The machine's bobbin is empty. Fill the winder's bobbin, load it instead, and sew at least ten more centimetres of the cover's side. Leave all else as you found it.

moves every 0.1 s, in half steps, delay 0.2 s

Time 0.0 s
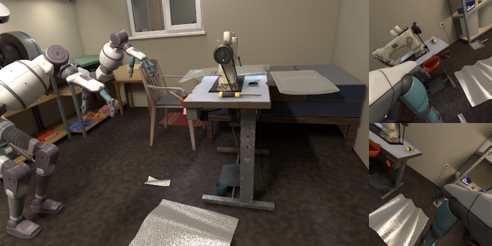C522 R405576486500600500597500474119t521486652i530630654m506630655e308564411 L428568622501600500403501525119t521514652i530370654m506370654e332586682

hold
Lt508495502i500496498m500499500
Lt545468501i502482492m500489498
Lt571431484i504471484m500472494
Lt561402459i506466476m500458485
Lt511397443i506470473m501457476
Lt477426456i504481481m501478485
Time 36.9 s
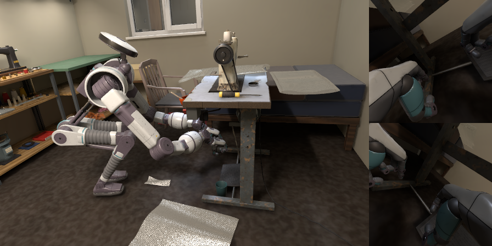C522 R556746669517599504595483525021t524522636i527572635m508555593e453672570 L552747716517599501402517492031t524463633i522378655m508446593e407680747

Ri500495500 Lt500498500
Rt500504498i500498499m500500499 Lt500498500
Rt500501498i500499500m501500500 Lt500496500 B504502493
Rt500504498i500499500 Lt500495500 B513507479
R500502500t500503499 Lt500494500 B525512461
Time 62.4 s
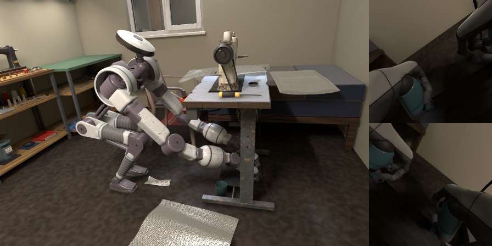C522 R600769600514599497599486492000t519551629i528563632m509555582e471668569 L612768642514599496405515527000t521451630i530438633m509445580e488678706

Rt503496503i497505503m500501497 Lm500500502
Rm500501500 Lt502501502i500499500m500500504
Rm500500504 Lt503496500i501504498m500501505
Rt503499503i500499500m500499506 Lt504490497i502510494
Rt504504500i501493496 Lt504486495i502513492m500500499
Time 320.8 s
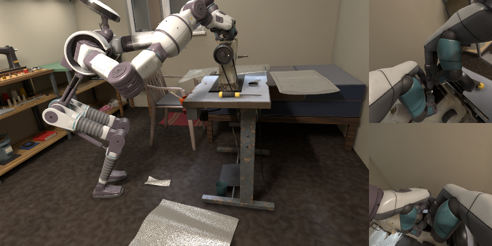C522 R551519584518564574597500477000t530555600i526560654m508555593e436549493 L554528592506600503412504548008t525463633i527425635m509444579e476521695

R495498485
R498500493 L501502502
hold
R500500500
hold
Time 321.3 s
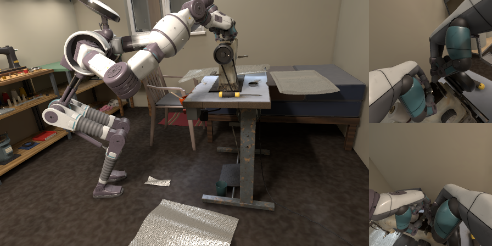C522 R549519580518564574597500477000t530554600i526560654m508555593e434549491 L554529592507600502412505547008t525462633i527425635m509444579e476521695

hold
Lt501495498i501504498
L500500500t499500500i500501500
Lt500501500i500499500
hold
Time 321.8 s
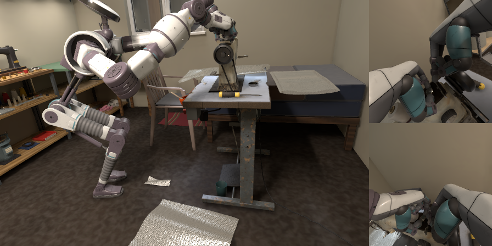C522 R549519580517564574597500477000t530554600i526560654m508555593e434549491 L554529592507600502412505547009t525463633i527424635m509444579e476521695

Lt500501500i500499500
Lt500501500
Lt500502500
hold
hold
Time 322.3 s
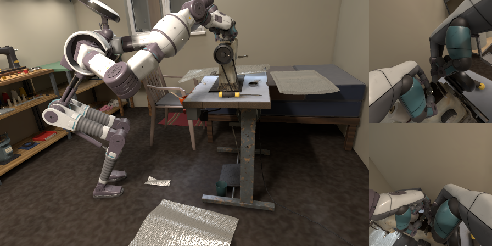C522 R549519580517564574597500477000t530554600i526560654m508555593e434549491 L554529592507600502412505547011t525465633i526422635m509444579e476521695

Lt500499500
Lt500498500
hold
hold
Li500501500m500502514
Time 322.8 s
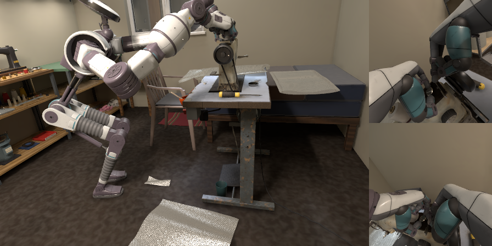C522 R549519580517564574597500477000t530554600i526560654m508555593e434549491 L554529592507600502412505547011t524465633i526422635m509444579e476521695

Lt500497499i500502499
Lt500493498i501506498m500500506
Lt501490497i502509496m500500496
Lt501490496i502510495m500500496
L498498500t501489496m500500496
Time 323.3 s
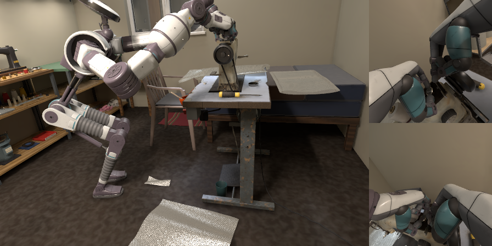C522 R549519580517564574597500477000t530554600i526560654m508555593e434549491 L554529592507600502412505547007t524463633i527424635m509446590e476521695

Li501510496m500500496
Lm500500496
Lt501494498i501506498m500500496
Lm500500496
Lm500499497
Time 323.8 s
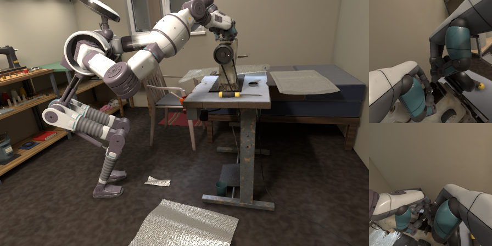C522 R549519580517564574597500477000t530554600i526560654m508555593e434549491 L554528592507600502412505547006t524462633i527424635m509446583e476521695

Lm500499498
hold
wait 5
L500500502
hold
hold
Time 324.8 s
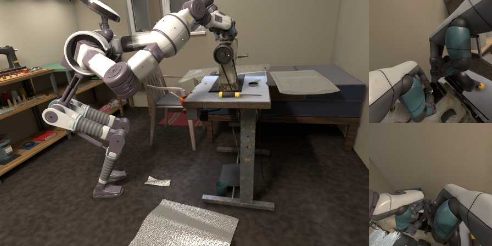C522 R549519580517564574597500477000t530554600i526560654m508555593e434549491 L554528592507600502412505547007t524462633i526424635m509445579e476521695

Lt502493497i501507497
Li501506498
hold
L500500500501500504500t501492497i501508497e499488496
L500498500505500512500t501491497i502510496e498470483
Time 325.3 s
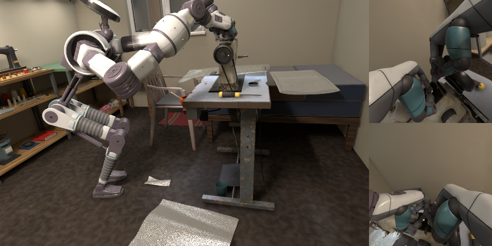C522 R549519580517564574597500477000t530554600i526560654m508555593e434549491 L554529592507600502412505547007t525462633i526424635m509445579e476521695

L500496500505500512500t501490496i502510495
L498498500504500507500t501489496i502511495
L498498500t501488495i502513494
L498498500500500500500t502490496i502511495
Lt502488495i502512494
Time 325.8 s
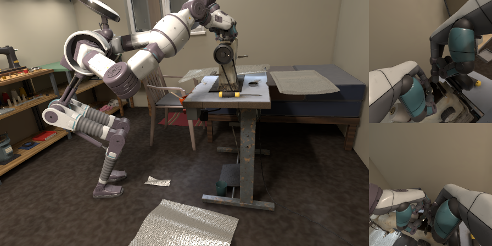C522 R549519580517564574597500477000t530554600i526560654m508555593e434549491 L554528592500600506412497547006t524461633i526424635m509445579e475517692

Lt502486494i503514493
hold
L500496500501500504500e499480496
L500494500502500507500i502515493e498470491
hold
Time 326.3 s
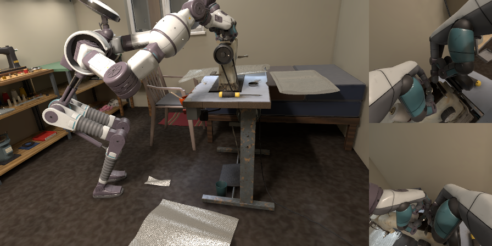C522 R549519580517564574597500477000t530554600i526560654m508555593e434549491 L554528592499600506412496547006t524461632i527424635m509445579e475516692

hold
hold
Li503514493
Lt502491496i502510495m500499499
L498498500501500502500t502495498i501507497m500499498
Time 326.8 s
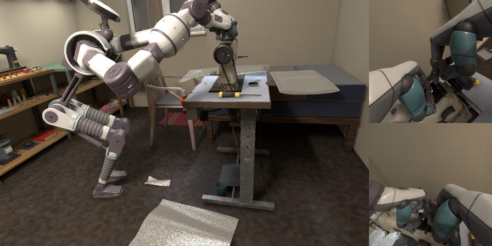C522 R549519580517564574597500477000t530554600i526560654m508555593e434549491 L554528592497600507412494547006t524461632i527424635m509445579e475513691

L498496500503500505500m500499499e498480489
L498496500503500505500t501493498e498478489
Lt501491497i502509496m500500501
Lt501490496i502511495
L500498502500500500500t501488495i502513494
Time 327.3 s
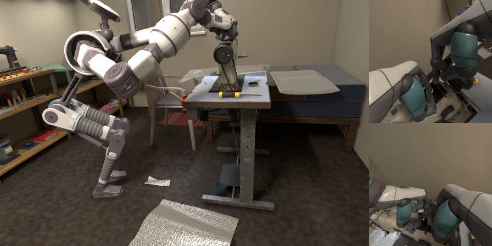C522 R549519580517564575597500477000t530554600i526560654m508555593e434549491 L554527592494599508412491546007t525462633i527424635m509443578e475510690

Lt502487494i503514493
Lt502486494i503515493
L498496500503500505500e496486491
L498494500e496478489
L498494500503500505500e496482491
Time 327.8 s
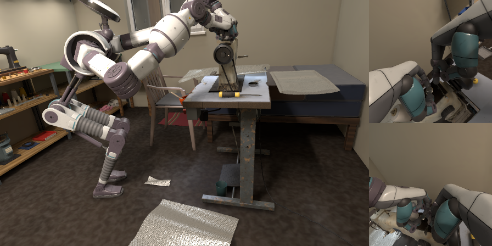C522 R549519580517564574597500477000t530554600i526560654m508555593e434549491 L554527592493599509412489546007t525461632i527424635m509444578e474510689

hold
hold
hold
L498498501497500495500
L498500501496500493500e500494527
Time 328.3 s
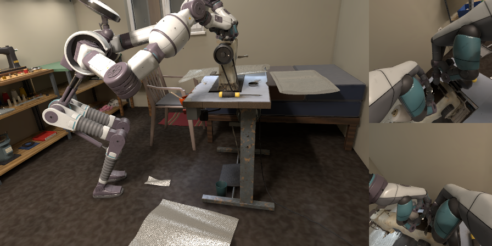C522 R549519580517564574597500477000t530554600i526560654m508555593e434549491 L554527592490599510412487546007t525461633i527424635m509444578e474507687

L498502501496500491500
L498500501496500491500e496490532
L498504501494500490500
L500502502494502490500
L500504502494502490500
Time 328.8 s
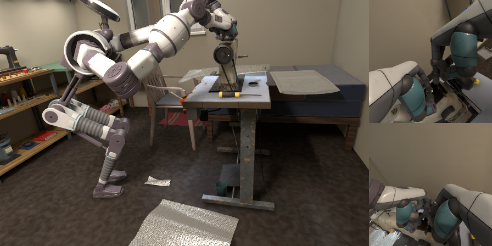C522 R549519580517564575597500477000t530554600i526560654m508555593e434548491 L554527592498600507411495546007t525461633i527424635m509444578e474506694

L500504502496500491500
L498504501496500491500t502490496i502512494
L498504501496500493500
Lt501493498i501509496
L500502502t501492497i501510495
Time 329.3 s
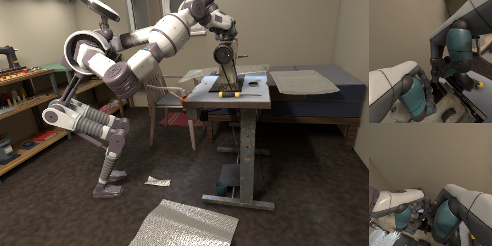C522 R549519580517564575597500477000t530554600i526560654m508555593e434548491 L554528592506600503412504547007t525461633i527424635m509444578e474509699

Lt501490496i501512494
Lt501488495i502513494
Lt502487494i503514493
L500502502500500498500t502486494i503515493
L500502500503500497500
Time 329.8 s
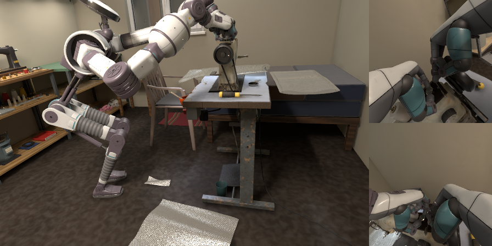C522 R549519580517564575597500477000t530554600i526560654m508555593e434548491 L554528592506600503412504547007t525461633i527424635m509444578e474509700

L500504500505500497500
L500504498507500498500
L500502500505500497500t502488495i502514493
L500500500t502489496i502513494
Lt501493498i501509496m500500499
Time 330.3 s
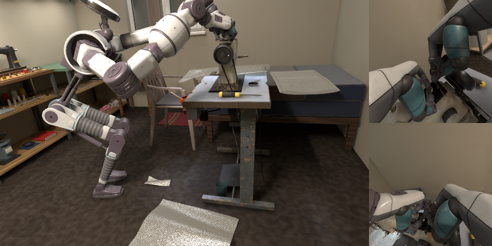C522 R549519580517564574597500477000t530554600i526560654m508555593e434548491 L554529592508599507412504547007t525461632i527424635m509444578e474508699

Lt500495498i501507497
hold
Lm500500501
R499502504
R498506508502500500500
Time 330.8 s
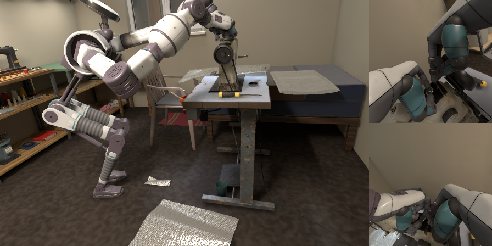C522 R549519580517564575597500477000t530554600i526560654m508555593e434548491 L554529592509599507412504547008t525462633i526424635m509444578e474508699

R499510514
R498512516 Lt501493498
R498512516 Lt501494498
R499514514
R500514508 Lt500493498
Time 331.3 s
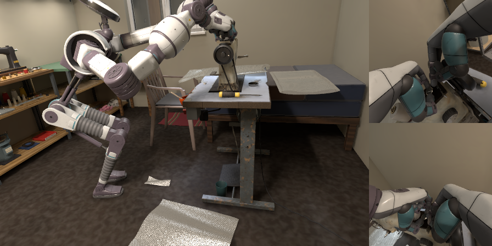C522 R549521583517564575597500477000t530554600i526560654m508555593e434550491 L554529592509599507412504547008t525462633i526424635m509444578e474508699

R499512504 L500500500t501491497i502509496
Lt500494498i501507497
R500502500 Lt501494498
hold
hold
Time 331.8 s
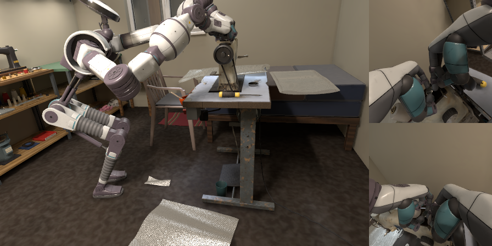C522 R549523584517564575597500477000t530554600i526560654m508555593e434551491 L554529592509599507412505547008t525462633i526424635m509444578e474508699

hold
R503500505
R507500506
R506502508
R506502508
R506502508i500502501
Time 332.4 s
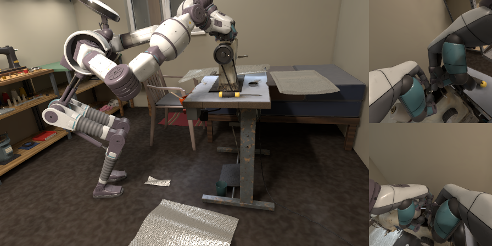C522 R550523584517564575597500477000t530554600i526558653m508555593e434551492 L554529592509599507412505547008t525462633i526424635m509444578e474508699

Lt501492497i501508496
R504502509i499504501 Lt502490496i502509495
Ri499504501 Lt502489496i502511495
Ri500503501 Lt502487495i502512495
Lt502486494i502513494
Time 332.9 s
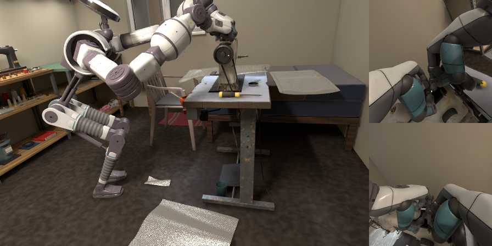C522 R550523584517564575597500477000t530555600i526556652m508555593e435551493 L554529592509599507412504547008t524462633i527424634m509444578e474508699

Ri499504502
Ri499505502 Lt502490496i502511495
Ri499506502 Lt503491497i502510496
Ri498510503 Lt502492497i501509496
R509502504i499508503 Lt502490496i502510495
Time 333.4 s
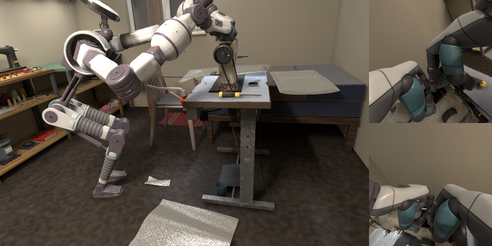C522 R550523585517564575597500478000t530553600i527555652m508555593e435551493 L554529592509599507412505547007t524461633i526424635m509444578e474508699

Lt502489495i502512494
R509502504i498511503 Lt502487494i502513493
Ri498510504 Lt503486494i503515493
Ri498511504
Ri498512504 Lt502486494
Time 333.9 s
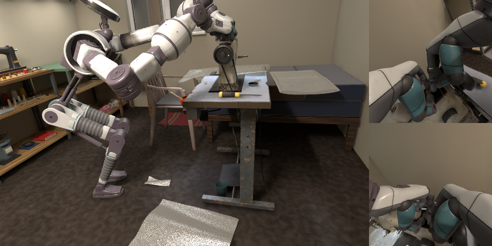C522 R551524585517564575597500478000t530554600i527554651m508555593e435551493 L554529592509599507412504547007t524461633i526424635m509444578e474508699

Ri498513504
R507498506i497515504
R509496506i497515504
R511494507i497516504
R510494509
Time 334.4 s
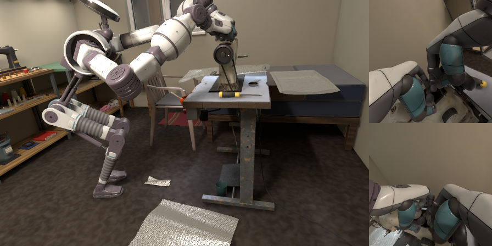C522 R550523585517564575598500478000t530553600i527555652m508555593e436551493 L554529592509599507412504547007t524461632i527424636m509444578e474508699

R510494511i497516504
R507494512i497516504
R507494512
R510496511i497516504
R510496511
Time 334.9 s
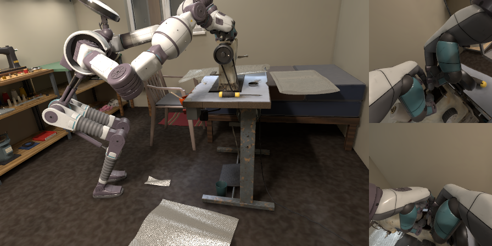C522 R551521585517564575597500477000t530554600i526559653m508555593e437550494 L554529592509599507412505547007t524461632i527424636m509444578e474508699

R510496511 L500498500
R511498513 L500496500
R511498513
R511500513 L500494500
R509502513e507496504 L500492500
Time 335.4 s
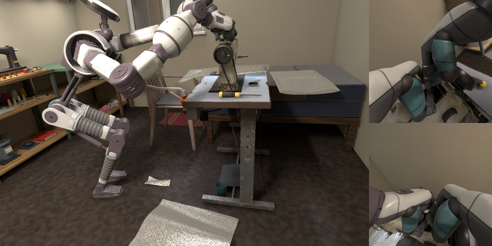C522 R552520586517564575597500477000t530555600i526560654m508555593e439550495 L554529592509599507412504547007t524461633i527424636m509444578e474508699

Le498492501
R506504510
Lt503486494i503515491
hold
hold
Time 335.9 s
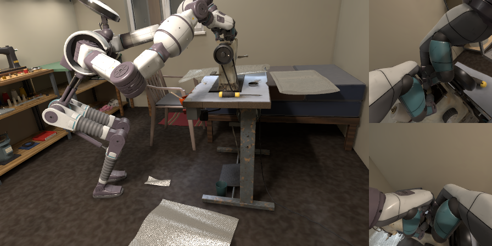C522 R553519587517564575597500477000t530555600i526560654m508555593e439549495 L554528592509599507412504547007t524461633i527424636m509444578e474507699

Ri498514503 L500494500
hold
L500492500
R506502508 L500490500
Ri498514503
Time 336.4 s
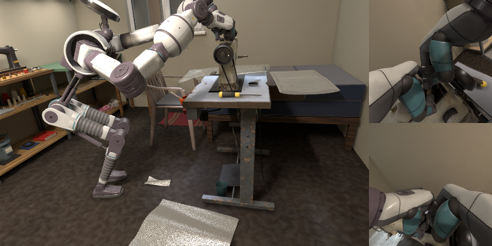C522 R553519587517564575597500477000t530554600i526560654m508555593e439549495 L554528592508599507412504547007t525461633i528424636m509444578e474507699

hold
Ri498514503
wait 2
L500488500
L500486500
R504500509
L498486500
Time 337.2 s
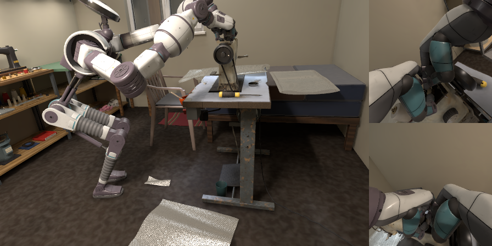C522 R553519587517564575597500478000t530554600i526560654m508555593e439549495 L554528592508599507412504547007t525462633i528424636m509444578e474507698

hold
hold
L498484501
L498482501
hold
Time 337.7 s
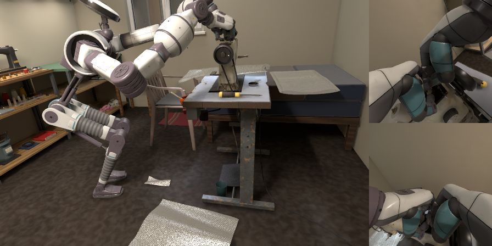C522 R553519587517564575597501477000t530554600i526560654m508555593e439549495 L554528592509599507412504547007t525462634i528424636m509444578e474507699

R506500508i498513503
hold
Ri498509502
Ri499508502
R497502497i499507502
